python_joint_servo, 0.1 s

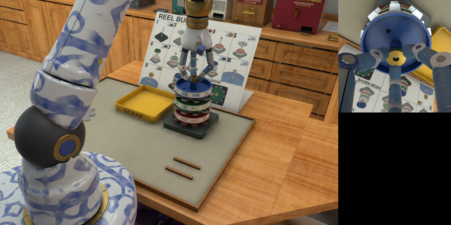R joints 8 30 15 87 -9 64 -90, 563 28 178, 0 0 -100, -16 99 0, 19, tips 0 -17 146, 18 9 147, -13 8 146. Torso joints 563. Base. Camera -166 -411 572, 69 50 -53, 59 -80 1
arm.servo_j([0.134, 0.522, 0.269, 1.519, -0.153, 1.116, -1.565])
arm.gripper.move(0.019)
arm.move_thumb(0.000, -0.017, 0.146)
arm.move_index(0.018, 0.009, 0.147)
arm.move_middle(-0.013, 0.008, 0.146)
torso.move(0.563)
base.move(0.000, 0.000, 0.000)

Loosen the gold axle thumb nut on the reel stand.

arm.servo_j([0.214, 0.526, 0.379, 1.535, -0.211, 1.115, -2.021])
arm.gripper.move(0.004)
arm.move_thumb(0.000, -0.004, 0.140)
arm.move_index(0.002, -0.007, 0.136)
arm.move_middle(0.002, 0.008, 0.139)
